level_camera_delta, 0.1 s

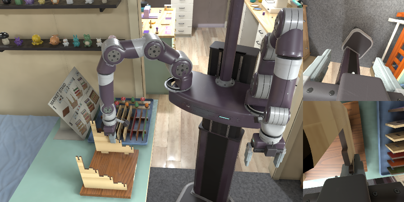R -232 932 954, 0 100 0, 10 0 100, 6. L 377 741 625, 0 100 0, -100 0 9, 94. Base. Camera 1054, -2 59 81, 100 4 0

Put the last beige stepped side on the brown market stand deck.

R499503500500500500494 L500500500 B500500500
